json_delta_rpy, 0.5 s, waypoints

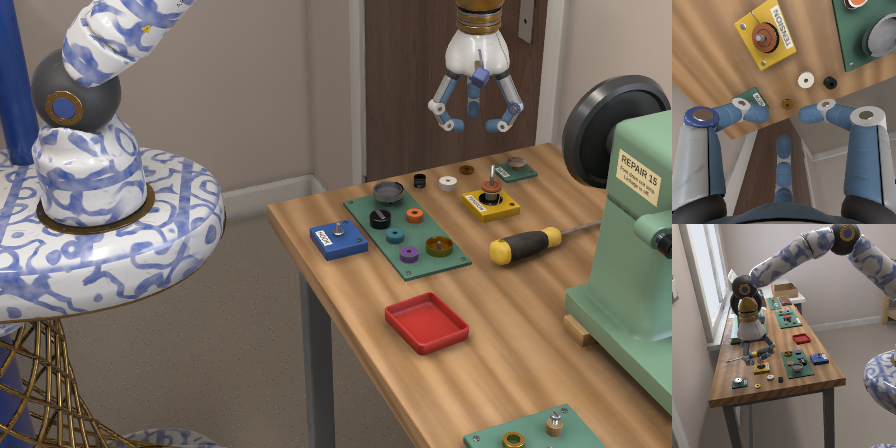R 595 67 89, 1 0 -100, -78 63 0, 37, tips 0 -27 133, 23 13 133, -23 13 133. Base. Camera 306 -1210 738, 6 85 -53, 100 -8 -3

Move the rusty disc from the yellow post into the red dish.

{"arm": {"position": {"x": 8.1, "y": -70.6, "z": 0.3}, "rotation": {"roll": -0.3, "pitch": 0.3, "yaw": 34.5}, "thumb": {"thumb_x": 0.0, "thumb_y": 0.1, "thumb_z": 0.0}, "index": {"index_x": 0.1, "index_y": 0.0, "index_z": -0.1}, "middle": {"middle_x": -0.1, "middle_y": 0.1, "middle_z": -0.1}}, "base": {"forward": 0.0, "left": 0.1, "turn_left": 0.0}}
